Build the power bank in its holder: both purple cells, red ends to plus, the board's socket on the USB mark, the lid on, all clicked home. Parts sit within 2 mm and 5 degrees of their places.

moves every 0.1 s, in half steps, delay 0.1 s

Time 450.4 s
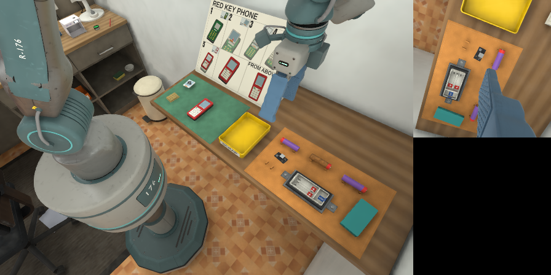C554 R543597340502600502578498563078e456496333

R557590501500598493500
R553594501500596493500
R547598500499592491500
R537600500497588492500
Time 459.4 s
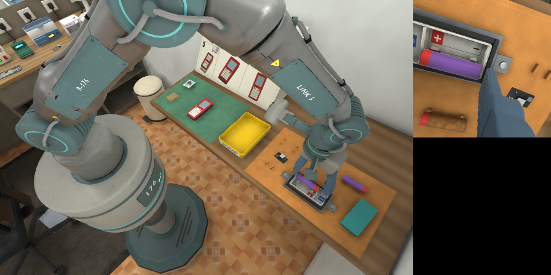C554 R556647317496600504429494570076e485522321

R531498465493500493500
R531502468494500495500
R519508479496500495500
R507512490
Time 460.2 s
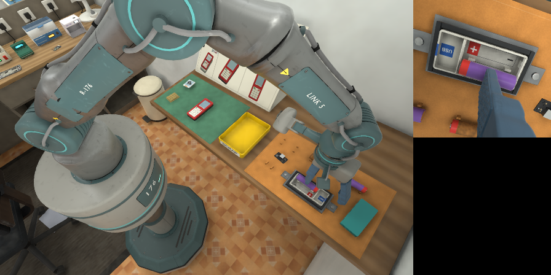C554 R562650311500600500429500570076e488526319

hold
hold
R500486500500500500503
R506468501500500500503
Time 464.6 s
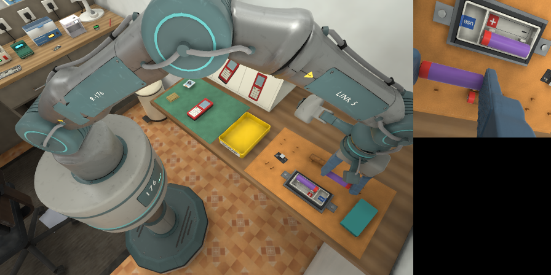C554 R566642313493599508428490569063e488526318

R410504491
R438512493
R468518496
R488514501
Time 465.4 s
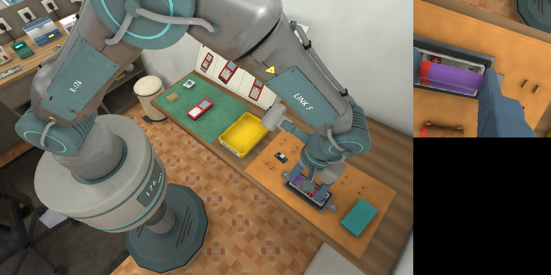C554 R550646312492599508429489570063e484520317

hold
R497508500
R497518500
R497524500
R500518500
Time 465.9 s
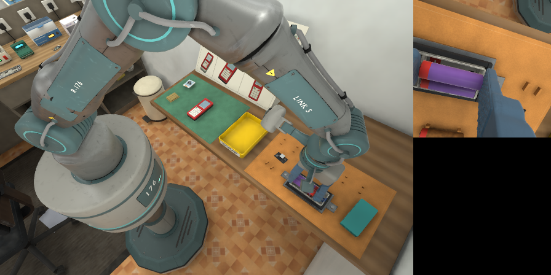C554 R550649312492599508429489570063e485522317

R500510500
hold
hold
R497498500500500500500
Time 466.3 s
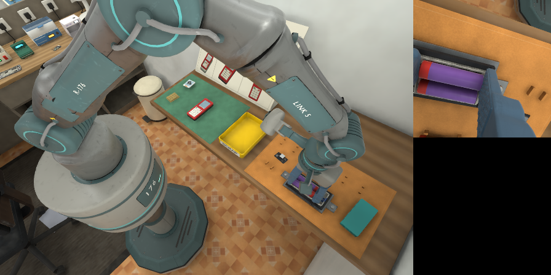C554 R550651312492599508429489570063e486523317

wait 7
R497498500500500500513
hold
hold
hold
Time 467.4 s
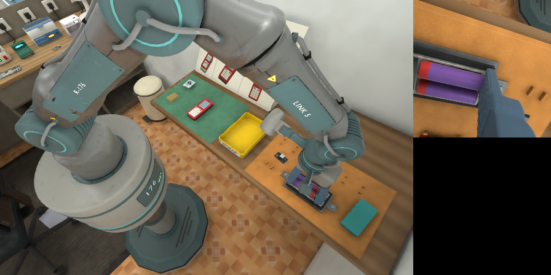C554 R550651312492599508429489570076e485522317

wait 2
R496494501
R494492505499500498500
R494482505496500495500
R497474500495500494500
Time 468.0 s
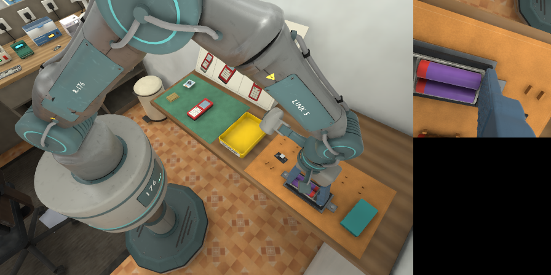C554 R550650313493600507429491570076e484521318

R512476486494500492500
R524486472493500493500
R534498465493500493500
R531504468494500495500
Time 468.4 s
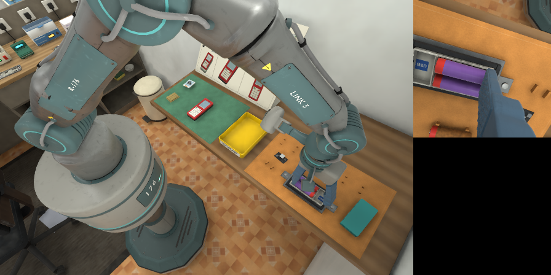C554 R554647308498600502429497570076e484520317

R519508479496500495500
R507512490
R500512497
R499510498
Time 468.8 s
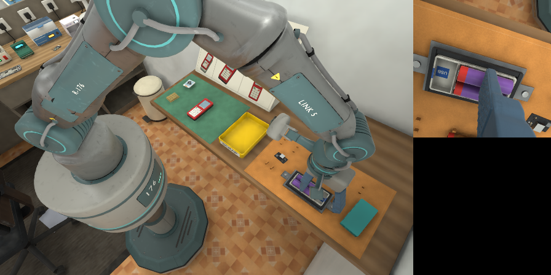C554 R557649306500600501429500570076e485522316

R499512498
R497512500
hold
hold
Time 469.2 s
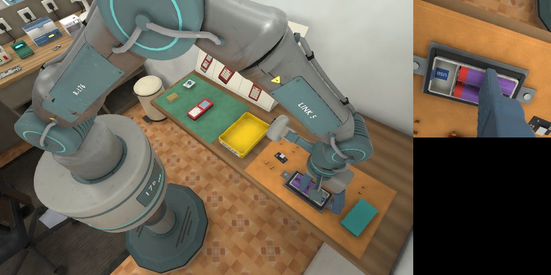C554 R557650306501600501429500570076e486523316

R497488500498500501470
R497470502498506501500
R492460520496534498500
R485466541495566496500
R481480556492590496500
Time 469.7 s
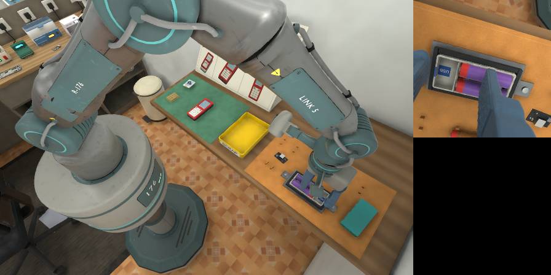C554 R556645308501600499440501580046e483519319

R482492560493600497500
R481498563492604499500
R481498563493604500500
R481498563491604501500
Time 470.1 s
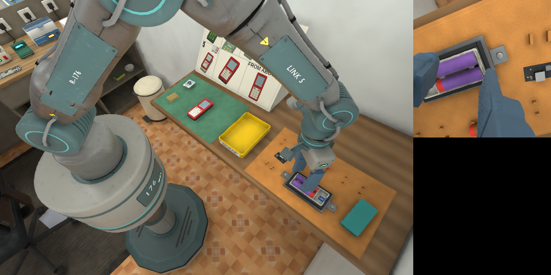C554 R553644320500600493505507600046e482517328

R480500561492602503500
R481508558492596503500
R483516552495584504500
R489524535497552502500
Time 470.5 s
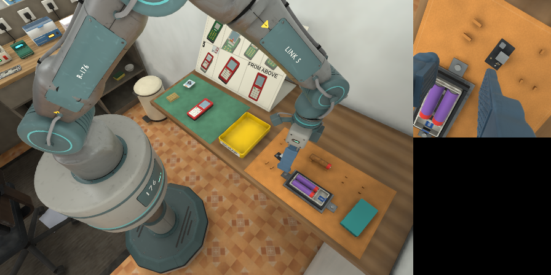C554 R550645333492599491568512572046e484519334

R493526517
R495520506500502500500
R496510501
hold
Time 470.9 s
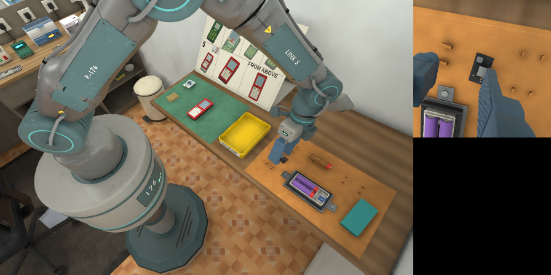C554 R549650336489599491578514561046e486522336

hold
R497508500
R498518501
R498522501
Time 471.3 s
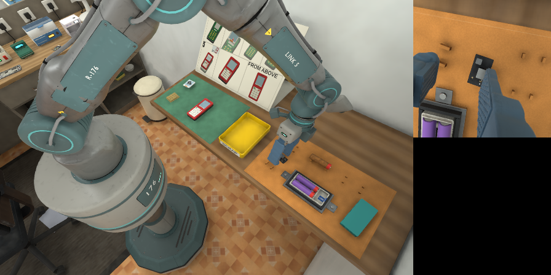C554 R549652337489599491578514561046e487523336

R498516501
R497508500
R496502498
hold
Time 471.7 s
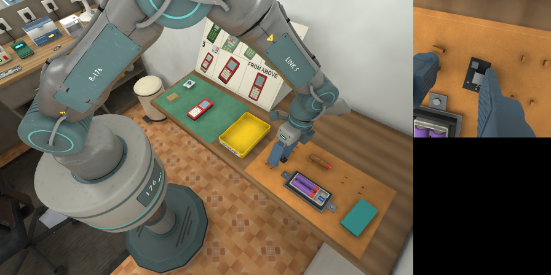C554 R549654337489599491578514561046e488524336

hold
hold
R497502500
R500502500
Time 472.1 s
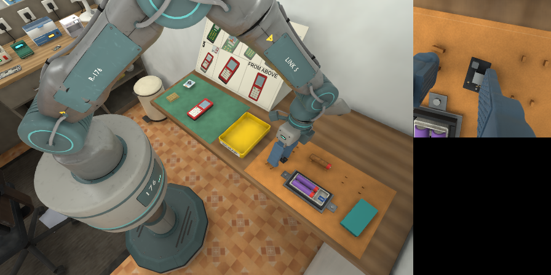C554 R549654337489599491578514561046e488524336

R501500502
R504502505
R505502504
R502502503
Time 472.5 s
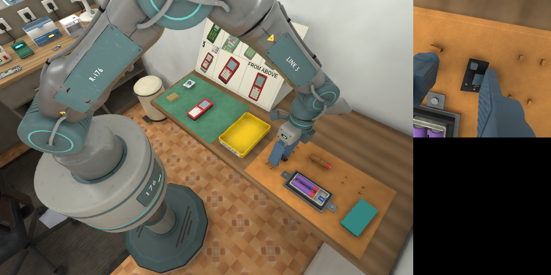C554 R550654338489599491578514561046e488525337

R501504502
hold
R497502500
hold
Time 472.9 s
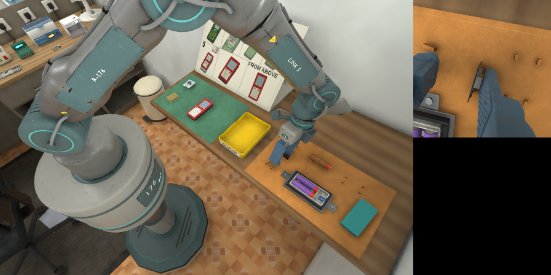C554 R551655338489599491578514561046e489526337

hold
R506486505
R514470509502502499500
R514446509499508496500
R508432504497518492500
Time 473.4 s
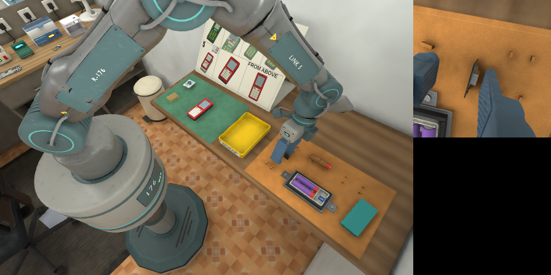C554 R553652340489599492579513560046e487524337

R503448498491536487500
R501480494487554482500
R503504493483564480500
R504504492480566480500
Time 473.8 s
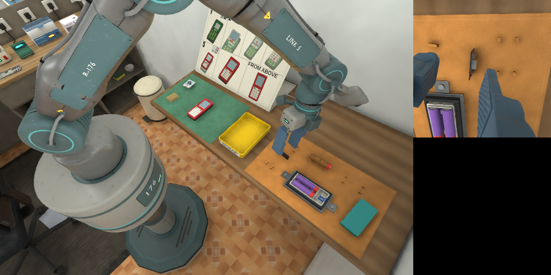C554 R554644339496599487594508534046e483519339

R504502492475566483500
R501502492475566486500
R503504490473564490500
R503504490473562493500
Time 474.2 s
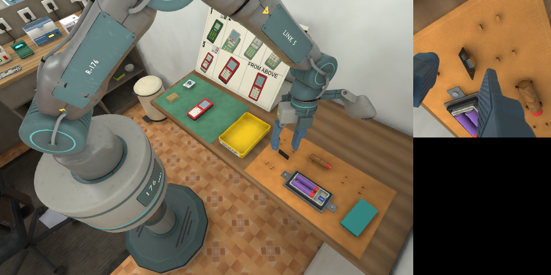C554 R555645338498596473599499488046e485523343

R504504492470562497500
R503504493470562499500
R501504492472558503500
R501502492476552505500
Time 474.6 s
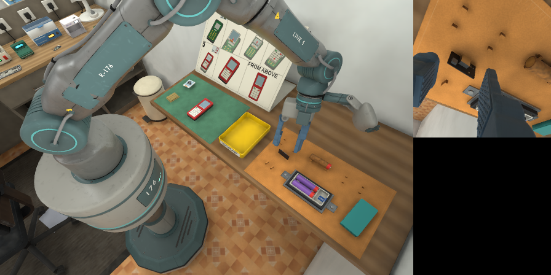C554 R556647337484590459585491448046e492534347

R500500493482538506500
R499500496488526504500
R497500500494512502500
R499498498497506500500
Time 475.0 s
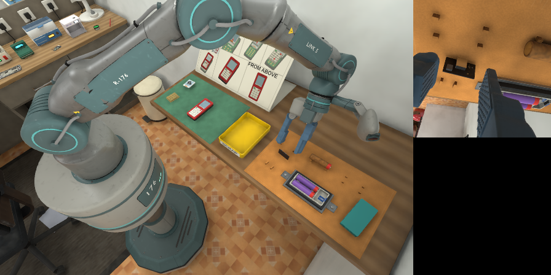C554 R557647336471584455569486429046e497543348

hold
R498498497500500500500
hold
hold
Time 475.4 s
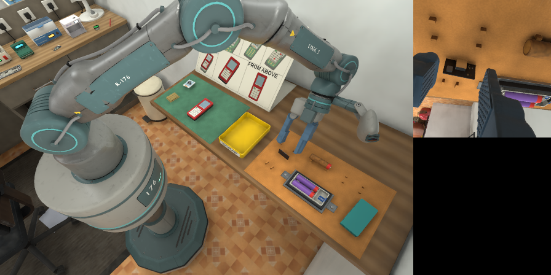C554 R557648336470584455568486428046e497543348

hold
R492508496
R484520492
R482526488
R485520489
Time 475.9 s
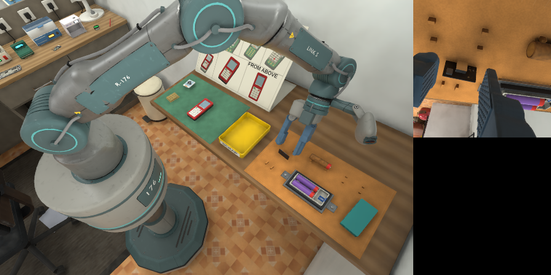C554 R555651335470584455569486429046e497543348

R490510493500500500500
hold
hold
hold
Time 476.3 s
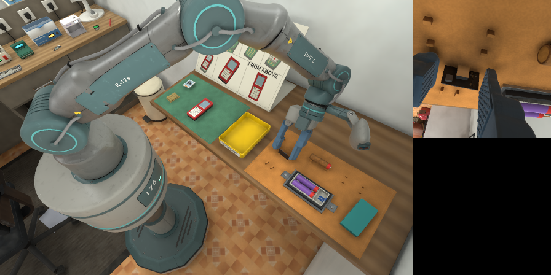C554 R554653334470584455569486429046e497544347

R497498500500500500488
hold
hold
hold
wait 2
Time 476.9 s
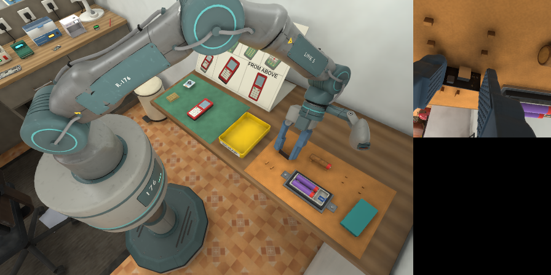C554 R554653334470584454569486429039e497544348

R497496500500500500494
hold
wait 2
R498480497
R498460497502498499500
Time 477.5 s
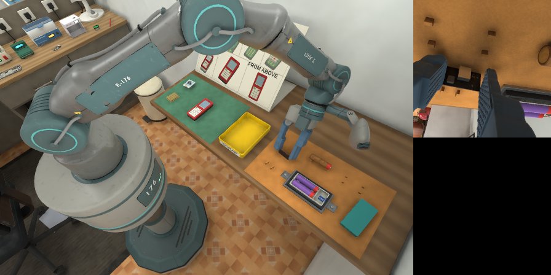C554 R554653334470584454569486429039e497543348

R498440494505482496500
R499436488506464495500
R501454484511442492500
R503480480515428489500
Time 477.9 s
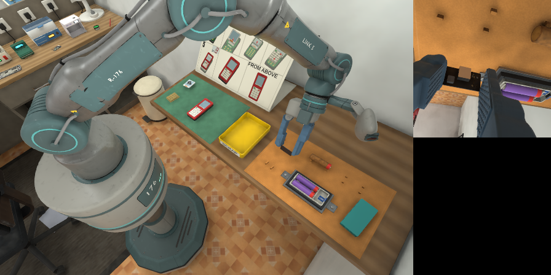C554 R554642332479586453579486441039e490530347

R502496479519420492500
R502498479520418493500
R502498479520418498500
R502496479520420500500
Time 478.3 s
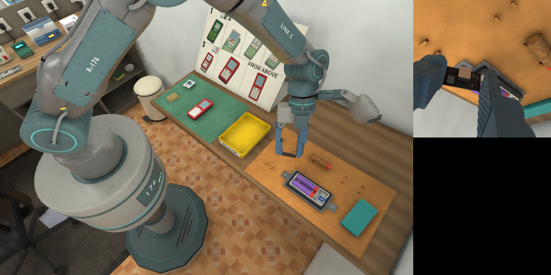C554 R555641329509591460599486491039e480516341

R502496479520422503500
R503496480520424503500
R503498480519430506500
R502498482516434508500
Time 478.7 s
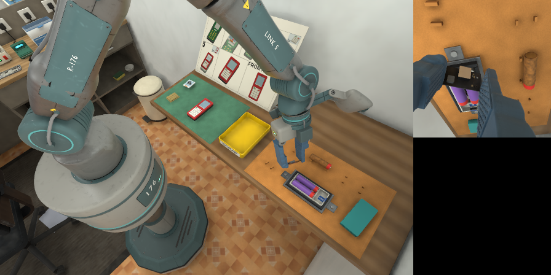C554 R556641325524595481589486542039e475510332

R503498483514436509500
R503496483513432511500
R503496483511430512500
R503498483509426516500
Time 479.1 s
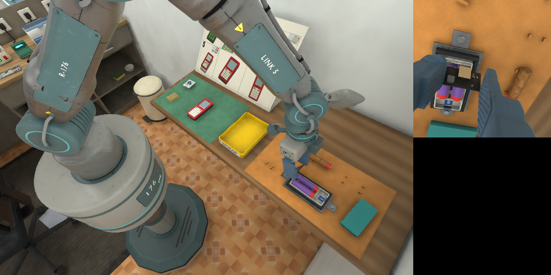C554 R557641321521598500562487577039e476511324

R502498482507422517500
R503498480506418518500
R503498480504416519500
R503498480501416519500
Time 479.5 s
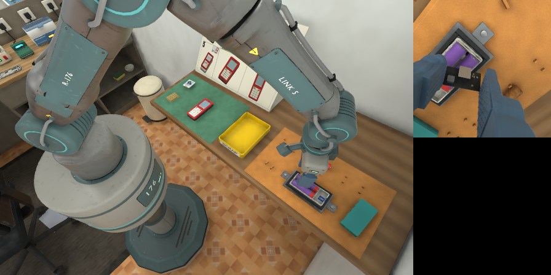C554 R558641317506599512515488598039e482518319

R502500479497416520500
R502498479493416517500
R502498479490416517500
R503498480489418515500
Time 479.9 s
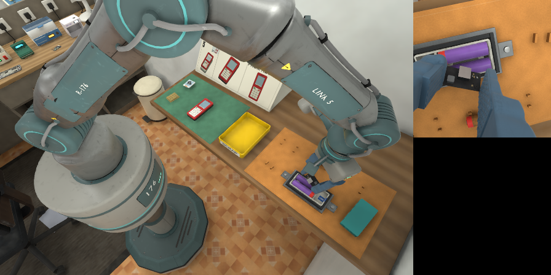C554 R559641313487599507458488590039e488526319

R502498479486418515500
R502498479484418512500
R502498479481418508500
R502498479482418506500
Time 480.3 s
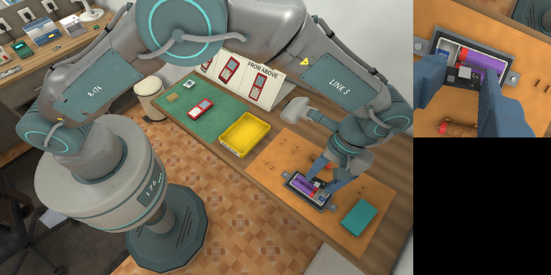C554 R560642309479597487416489554039e491530323

R502498479481416504500
R502498479481416501500
R502498479480418497500
R502496479481418494500
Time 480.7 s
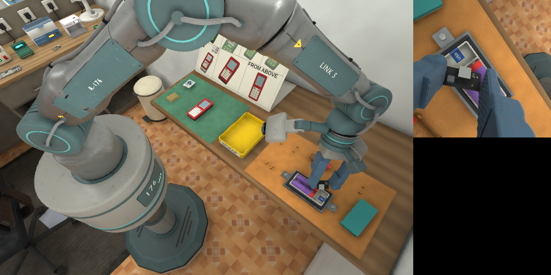C554 R561642305492593465400491499039e488525328

R502498479483418493500
R504502478484422492500
R502508476487430489500
R500516483491452491500
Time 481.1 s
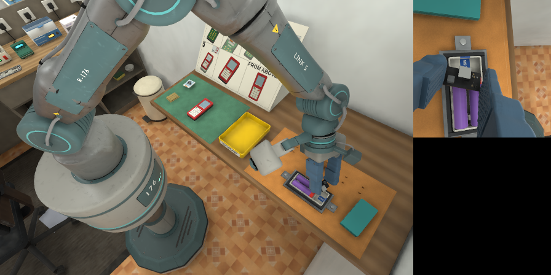C554 R562642300519588457416492447039e482517328

R499522488
R500520493
R499512496500500500500
hold
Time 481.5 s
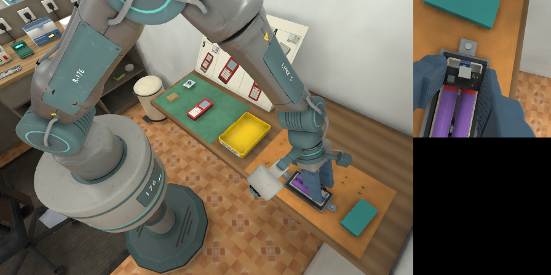C554 R562647298528586458425492435039e483518327

hold
hold
hold
R504502495502500503500
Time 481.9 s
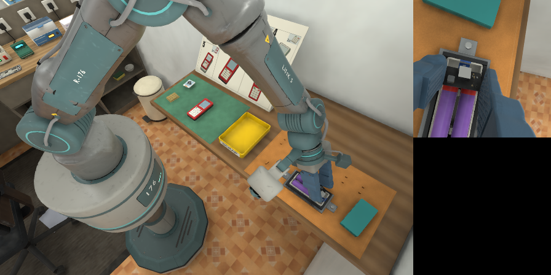C554 R562647298528586458425493435039e483518327

R507506493503500508500
R509508491505500506500
R504508495
R500504497
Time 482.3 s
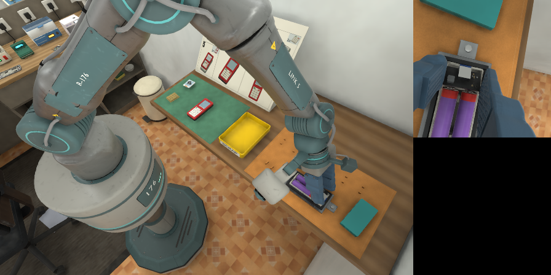C554 R564649297524588460425491434039e485520325

R497502500
R496500498
R495500496
R495500496497500502500
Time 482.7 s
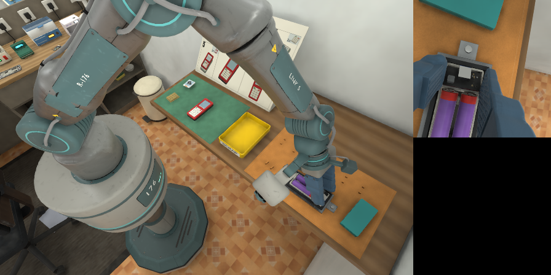C554 R564649296525588460425492434039e485521325

R496500498496500505500
R497500500493500507500
R498500501493500507500
hold
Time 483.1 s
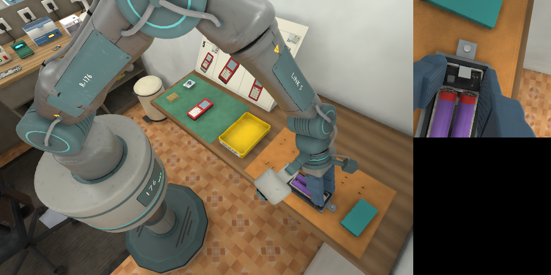C554 R564650297521588457425486435039e486522326

hold
hold
R497498500498500501510
R497498500498500501507
hold
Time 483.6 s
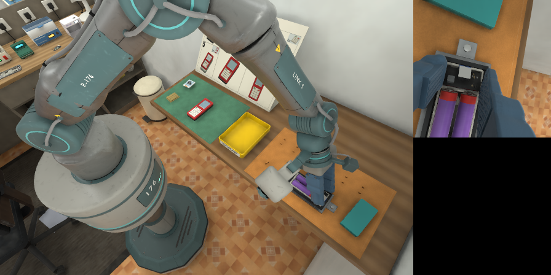C554 R564650297520588456426484435039e487523327

hold
R499498498
hold
hold
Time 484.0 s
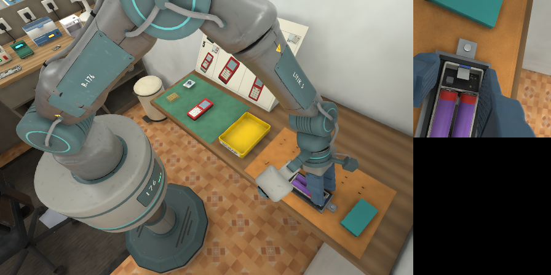C554 R564650297520588456426484435046e487523327

hold
R505488504504496492500
R515482511508492484500
R526482518512488479500
R532490524512488479500
